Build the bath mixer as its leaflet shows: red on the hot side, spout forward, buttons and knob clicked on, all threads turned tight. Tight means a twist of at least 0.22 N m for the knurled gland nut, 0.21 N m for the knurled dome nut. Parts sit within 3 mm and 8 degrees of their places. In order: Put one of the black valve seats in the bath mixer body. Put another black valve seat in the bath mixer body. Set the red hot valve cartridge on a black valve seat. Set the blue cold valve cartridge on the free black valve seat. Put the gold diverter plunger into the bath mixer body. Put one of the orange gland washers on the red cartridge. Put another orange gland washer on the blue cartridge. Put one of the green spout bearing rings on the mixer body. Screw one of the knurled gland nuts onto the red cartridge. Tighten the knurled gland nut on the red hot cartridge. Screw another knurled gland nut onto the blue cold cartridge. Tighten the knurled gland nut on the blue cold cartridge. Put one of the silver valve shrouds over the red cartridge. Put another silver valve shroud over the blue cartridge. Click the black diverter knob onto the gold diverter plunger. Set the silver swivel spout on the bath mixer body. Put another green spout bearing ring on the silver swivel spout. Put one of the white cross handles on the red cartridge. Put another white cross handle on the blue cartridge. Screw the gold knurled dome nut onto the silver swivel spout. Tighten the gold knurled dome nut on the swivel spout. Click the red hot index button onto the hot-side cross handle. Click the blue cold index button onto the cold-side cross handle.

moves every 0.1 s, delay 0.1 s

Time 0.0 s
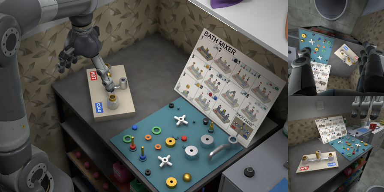C545 R454738517501600500420500560153t500408676i530590678m500590678r470590678e422634430

hold
B504500494
B513500479
R502501501 B524499461
B531499449
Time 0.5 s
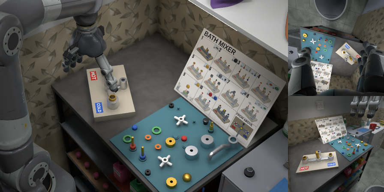C545 R464737518501600500424501565153t500408676i530590678m500590678r470590678e426634434

B532498448
R500499499 B528499454
B518499471
hold
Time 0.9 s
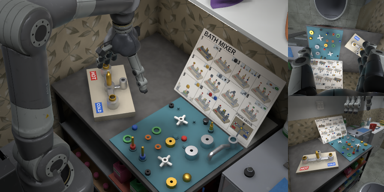C545 R486738519500600500433500574153t500408676i530590678m500590678r470590678e436634439

R497499499
hold
hold
R501501501
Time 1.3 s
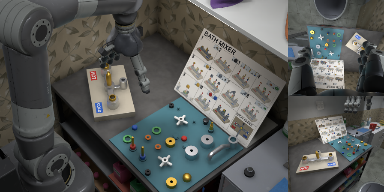C545 R486738519501600500434500575153t500408676i530590678m500590678r470590678e437634440

hold
hold
hold
R501500500
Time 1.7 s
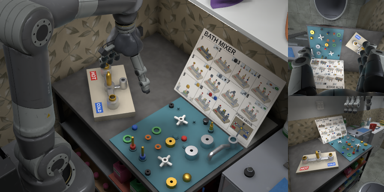C545 R486738519501600500434500575153t500408676i530590678m500590678r470590678e437634440

hold
Ri500501500r500501500
Ri500508497r500508497
R500500500i500517491r500517491
Ri500528483r500528483
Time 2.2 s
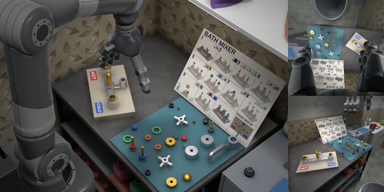C545 R486738519501600500434500575153t500408676i530595676m500590678r470595676e437634440

hold
Ri500515488r500515488
Ri500508493r500508493
hold
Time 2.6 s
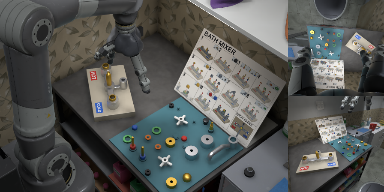C545 R486738519501600500434500575153t500407676i530621660m500590678r470621660e437634440

hold
R500507499t500506500m500494500
R501517497t500512500m500488500
R504530493500499501500t500511500m500489500
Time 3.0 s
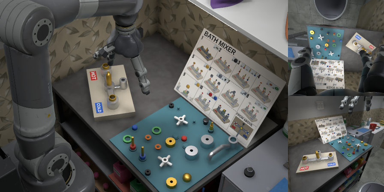C545 R486741518500600500434501575146t500414677i530625656m500583679r470625656e438634441

R507542488500497501500t500510499m500490499
R510550483500496500500t500507499m500489499
R512552480501495499500t500507500m500489500
R512553478501495499500t500507500m500488500
